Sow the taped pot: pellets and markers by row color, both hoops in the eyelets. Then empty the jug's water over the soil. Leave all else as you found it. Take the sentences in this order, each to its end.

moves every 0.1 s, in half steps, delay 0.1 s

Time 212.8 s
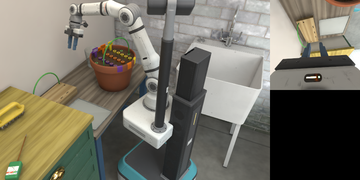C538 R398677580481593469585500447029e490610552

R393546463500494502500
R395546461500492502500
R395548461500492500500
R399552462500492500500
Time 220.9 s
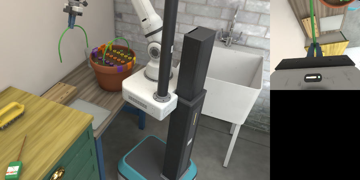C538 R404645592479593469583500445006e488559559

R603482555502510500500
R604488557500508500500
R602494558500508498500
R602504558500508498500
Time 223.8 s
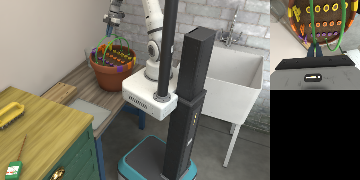C538 R454672619474593473574501433006e506558573

hold
R498524500
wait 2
R500512500
R500502500498502498523
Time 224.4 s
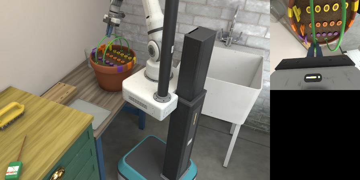C538 R454672619474593473574502433006e505558573

R500500500
R500498498500500500500
R500498498
hold
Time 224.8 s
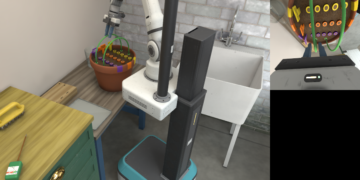C538 R453672619474593473574501432028e506558573

hold
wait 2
R500486500
R500472500500498500500
R496454503500488500500
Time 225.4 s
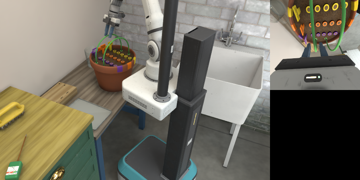C538 R453671619474593473574501432029e506557572

R493446505502474500500
R486462512502454500500
R480486515502438500500
R476508518502430500500
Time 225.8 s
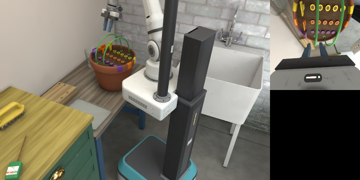C538 R452662620479593470584502446029e506557571

R477516520504428499500
R479522519504430499500
R479524519504430499500
R479526521502430502500
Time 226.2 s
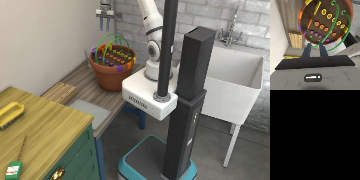C538 R447664624495594465600502493029e497564578

R477526522502428502500
R477528524504428499500
R477530524504430499521
R477532524504430501500
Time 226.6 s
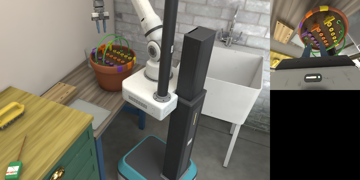C538 R443670628512594469591502542029e488571582

R478532526504430501500
R476532526504428501500
R476534526504428499500
R474534526502430502500
